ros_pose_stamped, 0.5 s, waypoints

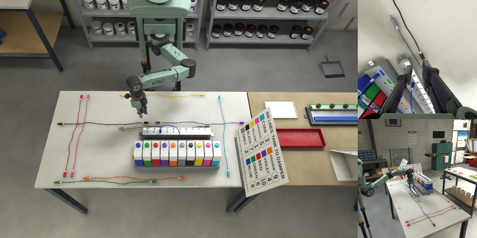R 747 -107 128, 12 8 -99, -90 42 -8, 23. Base. Camera 1556 51 1434, -51 4 -86, 3 100 3
pose: {position: {x: 0.7469, y: -0.1065, z: 0.1281}, orientation: {x: -0.536, y: 0.841, z: 0.000, w: 0.072}}
gripper: {position: 0.0235}
base: {forward: 0.0000, left: 0.0000, turn_left: 0.000}

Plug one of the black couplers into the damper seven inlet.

pose: {position: {x: 0.7398, y: -0.1071, z: 0.1012}, orientation: {x: -0.702, y: 0.711, z: 0.031, w: 0.029}}
base: {forward: 0.0000, left: 0.0001, turn_left: 0.000}
